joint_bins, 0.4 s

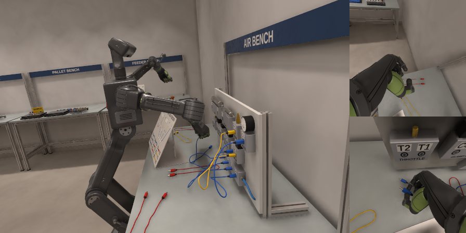R joints 76 35 -99 115 45 -71 140, 446 -41 90, 0 55 -83, 74 -56 -38, 2, tips 18 34 106, 18 57 108, 7 45 62, -10 42 56, -22 42 51. L joints 110 93 -74 120 -102 95 -61, 407 443 411, 56 -40 -73, -21 -92 34, 14, tips 17 -27 106, 18 -67 108, 6 -43 74, -9 -41 66, -22 -39 60. Torso joints 459. Base. Camera 49 -1209 554, 20 95 -25, 97 -23 -11

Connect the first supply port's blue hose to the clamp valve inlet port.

119 177 149 153 162 149 166 0 128 126 129 128 130 129 128 128 128 128 129 128 128 128 128 128 128 128 128 128 127 128 35 128 128 128 128 128 128 128 128 128 128 128 128 128 128 128 129 128 128 128
